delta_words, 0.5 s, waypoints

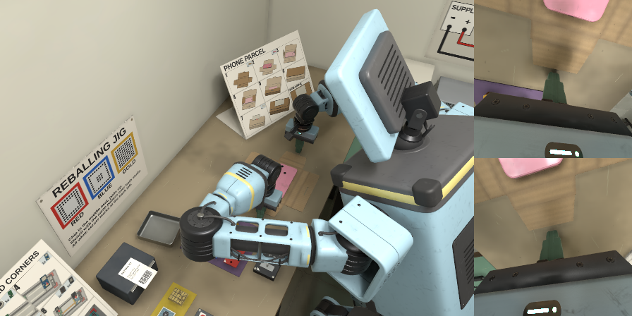R 238 1005 1019, 2 100 4, -89 -1 46, 0. L 79 1005 716, -2 100 -4, 89 0 -46, 0. Base. Camera 1017, 0 72 69, 100 0 0

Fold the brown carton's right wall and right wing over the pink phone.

R left 4 down 4 near 7 tipnear 2 tipleft 1 open 1 L right 4 down 4 away 7 tipaway 1 tipright 1 B500500500
